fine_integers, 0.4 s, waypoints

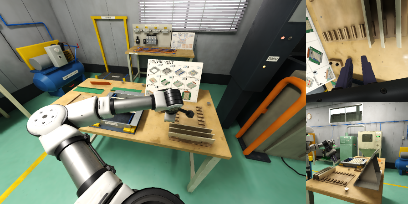R 678 -93 121, 51 -10 -85, -84 17 -52, 19. Base. Head 0 39. Camera 256 0 551, 78 0 -63, 0 -100 0
67774,-9258,12063,-17342,21110,-5923,1872,0,0,0,-9,6815

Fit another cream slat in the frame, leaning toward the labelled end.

63497,-24234,11410,-18002,22069,-4616,1872,10,12,0,-14,6813
